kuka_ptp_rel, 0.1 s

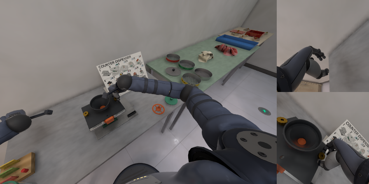R joints 61 29 -70 105 41 -74 45, 553 -32 172, 1 0 -100, 91 42 1, 16, tips 17 24 124, 15 66 125, 7 45 69, -10 41 61, -21 41 56. L joints 69 66 -92 101 14 -74 77, 577 483 152, 12 48 -87, -87 -38 -33, 38, tips 15 -20 124, 24 -73 126, 6 -73 125, -10 -40 66, -21 -39 60. Torso joints 691. Base. Head -21 47. Camera 125 -28 662, 64 -24 -73, -35 -94 0

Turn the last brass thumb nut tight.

R: GRIP(19.3)
R: SET_thumb({thumb_x -5.0, thumb_y 0.4, thumb_z -0.3})
R: SET_index({index_x 4.3, index_y -0.5, index_z 0.0})
L: GRIP(37.8)
